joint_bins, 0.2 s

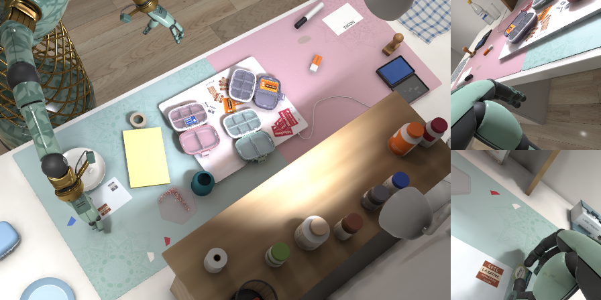R joints 143 53 -33 48 7 -36 -14, 380 -598 18, 14 11 -98, 64 -77 0, 10, tips 14 23 90, 14 55 92, 5 36 60. L joints 130 3 58 98 89 58 -85, 427 -20 23, 0 0 -100, -100 0 0, 81, tips 13 10 103, 18 -89 104, 3 -89 105. Torso joints 447. Camera 534 -1010 1363, 9 44 -89, 97 15 17

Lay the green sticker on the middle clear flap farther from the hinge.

134 134 140 128 100 129 142 31 128 128 128 128 128 128 128 128 128 128 128 128 128 128 128 128 255 128 128 128 128 128 128 128 128 128 128
